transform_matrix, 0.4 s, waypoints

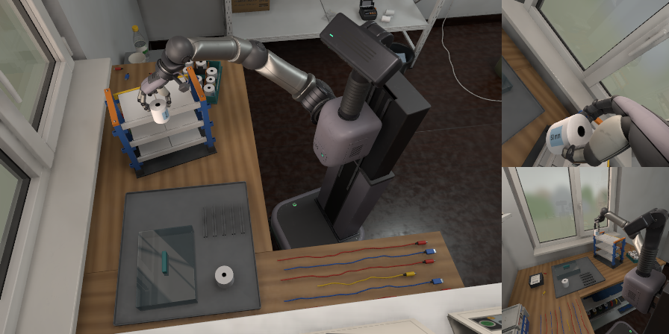R 608 -193 434, 0 0 -100, 98 -20 0, 44, tips 13 10 105, 20 66 105, 5 66 106, -8 36 47. Base. Camera 619 578 1207, -20 -50 -84, -93 37 0
matrix: 0.202 0.979 -0.003 0.608 0.979 -0.202 0.004 -0.193 0.003 -0.004 -1.000 0.434; gripper: 0.044; thumb: 0.013 0.010 0.105; index: 0.020 0.066 0.105; middle: 0.005 0.066 0.106; ring: -0.008 0.036 0.047
base: 0.000 0.000 0.000

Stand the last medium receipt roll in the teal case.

matrix: 0.349 0.937 -0.003 0.526 0.937 -0.349 -0.001 -0.331 -0.002 -0.002 -1.000 0.448; gripper: 0.029; thumb: 0.014 0.028 0.102; index: 0.019 0.056 0.104; middle: 0.005 0.057 0.103
